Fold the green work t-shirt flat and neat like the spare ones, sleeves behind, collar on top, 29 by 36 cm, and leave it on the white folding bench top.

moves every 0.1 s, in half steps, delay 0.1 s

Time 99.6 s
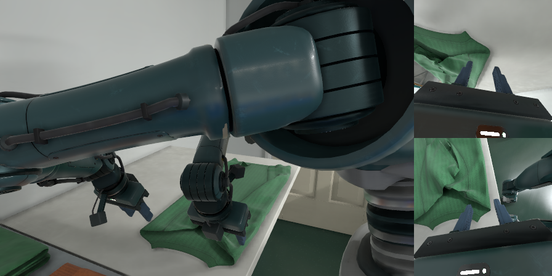C514 R509594382525583551590500456048e516514418 L455594408525582551410500544047e446521311

R506524505500500500495e506532505 L509524518500500500497
R505526506e505522504 L509528518
R504528505 L509528518500500500495
R502526503 L505526514
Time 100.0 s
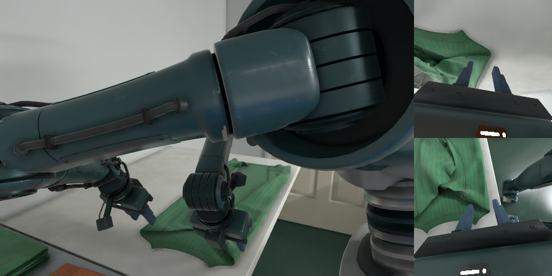C514 R510599383525583550590500456043e518520419 L457599412525582551410501544041e447524316

R503524500e507524502 L504524509
R502520499e509528506 L504522505
R501516502e508526504 L501518502
R500512500e506516501 L500514500
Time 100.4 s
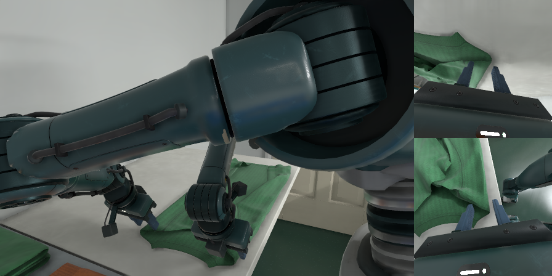C514 R511604383525583550590500456043e519525419 L458604414525582551410501544041e448527318

R500510500 L500510500
R500508500 L500506500
R500506500 L500504500
L500502500
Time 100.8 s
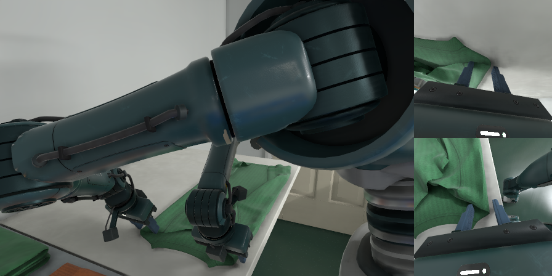C514 R511606383525583551590500455043e520527419 L458606414525582551410501544041e448528319

hold
R500500500
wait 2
R500504500 L500504500
R500508500 L500506500
L500506500
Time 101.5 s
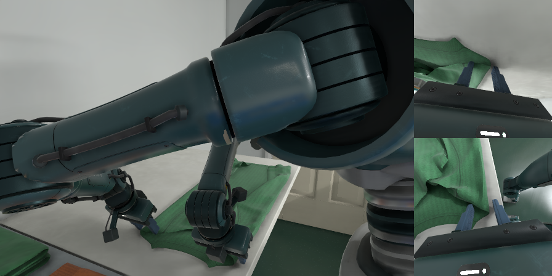C514 R511606383525583551590500455043e520527419 L458607414525582551410500544041e448528319

hold
hold
R498504501499500498492 L503504498500502500494
R494504502499500498486 L505504496500500500488
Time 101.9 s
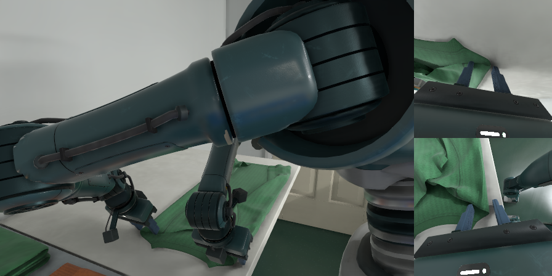C514 R511607383525582551590500455043e520527419 L458607414525582551410501544041e449528319

R492504503 L505504496
R495504504499500498489 L505504496500500503493
R495504504 L506504495
R495504504500500500495 L505504496500500500495
